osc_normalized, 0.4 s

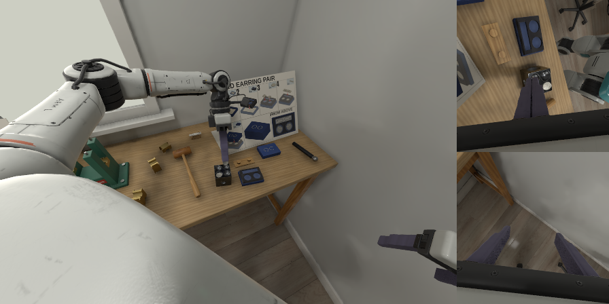R 402 -298 101, 34 -5 -94, -16 -99 0, 94. L 458 236 92, -33 -28 -90, -70 -57 43, 0. Base. Head 30 47. Camera 139 40 524, 59 34 -73, 50 -87 0

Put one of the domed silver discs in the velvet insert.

[0.000, 0.000, 0.000, 0.000, 0.000, 0.000, -0.46, 0.032, -0.129, 0.101, 0.100, -0.049, 0.519, 0.97, 0.000, 0.000, 0.000, 0.000, 0.000]
